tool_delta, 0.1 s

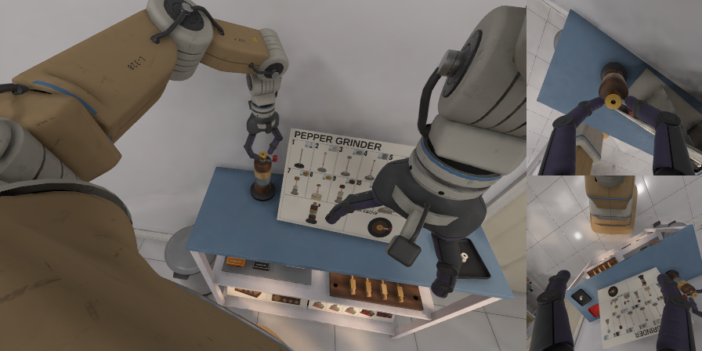R 155 309 140, 0 100 0, -75 0 66, 126, tips 0 -74 146, 0 74 147. L -1 525 541, 0 100 -1, 90 0 44, 31, tips 0 24 145, 0 -23 146. Base. Head 41 49. Camera 715, 0 76 65, 100 0 0

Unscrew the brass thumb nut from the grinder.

R500500500500500500500 L500499501500501498496t500496500i500504500
